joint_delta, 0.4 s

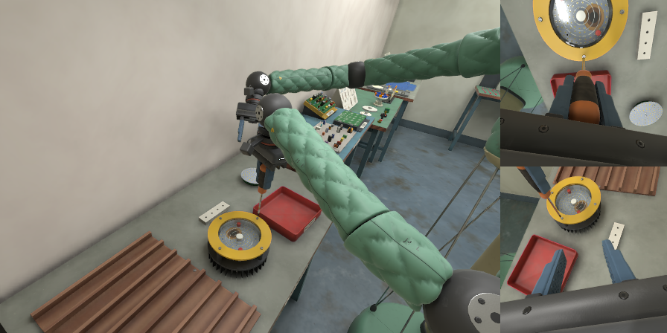R joints 54 51 -61 92 -75 62 121, 833 -241 266, 8 70 -71, 99 -10 0, 50. L joints 56 17 -64 91 56 -103 96, 781 -55 230, 0 0 -100, 56 -83 0, 27. Torso joints 885. Base. Camera 841 551 658, -2 -85 -53, -100 -3 9

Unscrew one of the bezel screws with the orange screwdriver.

L553523426500560550029473 B500500500
